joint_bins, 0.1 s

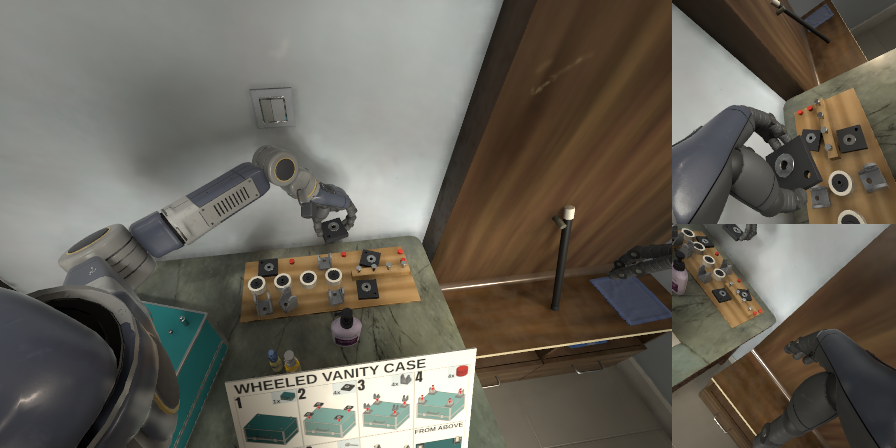R joints 76 82 -70 89 104 -80 -38, 472 -340 386, 0 0 -100, 64 77 0, 96, tips 15 -12 123, 21 106 124, 4 106 125, -13 107 122, -28 104 102. L joints 53 65 -80 82 78 -61 -24, 558 205 243, 0 1 -100, -70 72 1, 53, tips 15 -9 124, 24 -78 125, 6 -78 125, -10 -42 56, -22 -42 51. Torso joints 670. Base. Camera 107 26 781, 63 24 -74, 36 -93 0

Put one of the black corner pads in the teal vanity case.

128 128 128 128 128 128 128 255 128 128 128 128 128 128 128 128 128 128 128 128 128 128 128 128 128 128 128 128 128 128 103 128 128 128 128 128 128 128 128 128 128 128 128 128 128 128 128 130 129 135
